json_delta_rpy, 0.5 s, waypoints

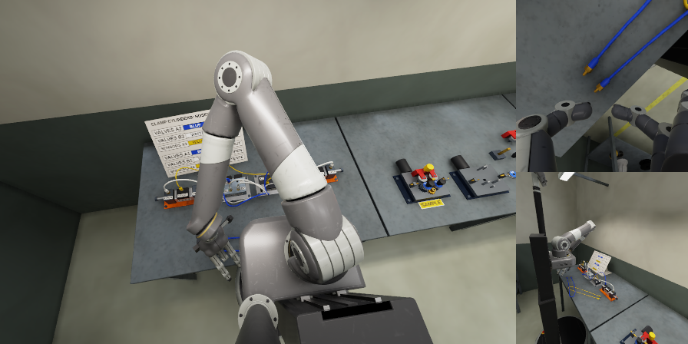R 156 305 97, -8 8 -99, -80 -60 2, 28, tips 0 -27 158, 30 122 159, 0 24 160, -30 125 157. Base. Head -7 62. Camera 4 148 981, 47 -6 -88, -13 -99 0

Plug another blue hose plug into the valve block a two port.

{"arm": {"position": {"x": -5.1, "y": -3.8, "z": -51.5}, "rotation": {"roll": 1.6, "pitch": 1.4, "yaw": -0.4}, "thumb": {"thumb_x": 0.0, "thumb_y": 0.0, "thumb_z": 0.3}, "index": {"index_x": 0.0, "index_y": 1.8, "index_z": -1.7}, "middle": {"middle_x": 0.0, "middle_y": 0.7, "middle_z": 0.1}, "ring": {"ring_x": 0.0, "ring_y": -0.4, "ring_z": 0.8}}, "head": {"pan": -0.2, "tilt": -0.1}}
